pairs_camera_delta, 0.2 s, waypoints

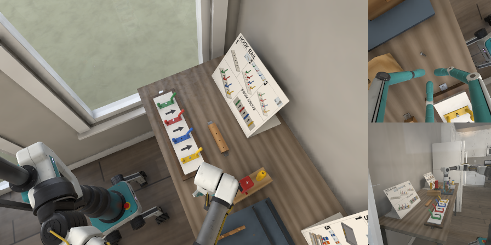R 101 294 1052, 9 41 91, -82 -49 30, 22, tips 0 -17 200, 15 9 199, -14 9 199. Base. Camera 1176, -9 -42 -90

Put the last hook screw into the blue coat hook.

position x=+18 y=+38 z=+0 rotation rx=+0.1 ry=+2.4 rz=+5.0 grip=+1 thumb thumb_x=+0 thumb_y=+0 thumb_z=+0 index index_x=+0 index_y=+0 index_z=+0 middle middle_x=+0 middle_y=+0 middle_z=+0 | base forward=+0 left=+0 turn_left=+0.0
